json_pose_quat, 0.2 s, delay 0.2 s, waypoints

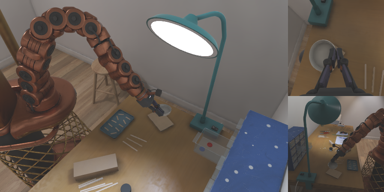R 633 -194 119, 59 -26 -77, -50 -86 -9, 4. Camera 462 -867 928, 10 70 -71, 99 -17 -3
{"arm": {"position": [0.633, -0.194, 0.119], "rotation": [0.049, 0.904, -0.258, 0.338], "gripper": 0.004}}

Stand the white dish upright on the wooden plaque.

{"arm": {"position": [0.623, -0.184, 0.074], "rotation": [-0.041, 0.898, -0.291, 0.328], "gripper": 0.000}}
